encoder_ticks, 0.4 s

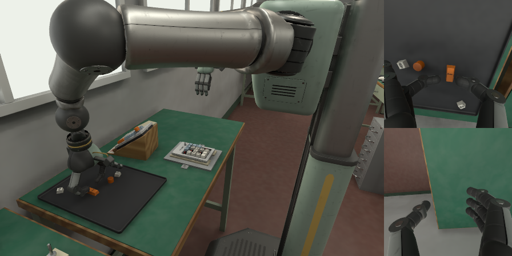R joints 126 64 -126 126 -79 10 59, 414 -333 172, -1 0 -100, 1 100 0, 72, tips 0 -45 145, 23 44 147, 0 44 147, -23 44 147. L joints 98 53 -122 93 -61 7 38, 527 350 23, 0 -8 -100, 3 100 -8, 25, tips 0 22 129, 23 -103 129, 0 -20 130, -23 -103 129. Torso joints 708. Base. Camera 51 759 479, 33 -85 -41, -93 -38 3
3483,2779,615,3486,1146,2166,2715,72,0,-45,145,23,44,147,0,44,147,-23,44,147,3162,2653,654,3108,1359,2127,2483,25,0,22,129,23,-103,129,0,-20,130,-23,-103,129,708,0,0,2048

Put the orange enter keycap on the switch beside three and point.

3483,2779,615,3486,1146,2166,2715,72,0,-45,145,23,44,147,0,45,146,-23,45,148,3144,2648,654,3098,1373,2121,2479,13,0,17,129,23,-102,130,0,-13,130,-23,-103,129,708,0,0,2048
